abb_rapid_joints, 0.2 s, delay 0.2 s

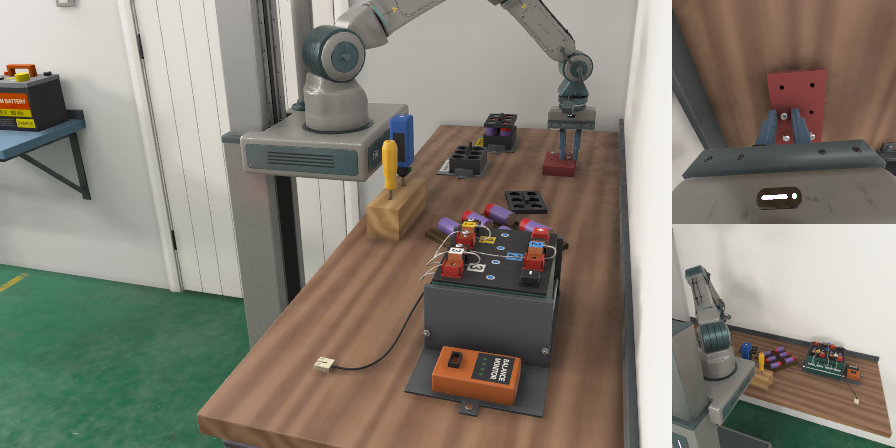R joints -47 61 -21 82 28 41 105, 557 330 40, 1 0 -100, -100 -1 -1, 20. Torso joints 597. Base. Camera 615 -1373 583, -35 85 -40, 93 36 -6
MoveAbsJ [-47.0,61.0,-21.0,82.3,27.6,41.3,104.6], vmax, fine, tool0;
g_MoveTo 20.1;
Set_torso [597.4];
Set_base [0.0,0.0,0.0];

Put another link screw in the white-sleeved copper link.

MoveAbsJ [-46.9,61.1,-21.0,81.9,27.5,41.9,104.7], vmax, fine, tool0;
g_MoveTo 0.1;
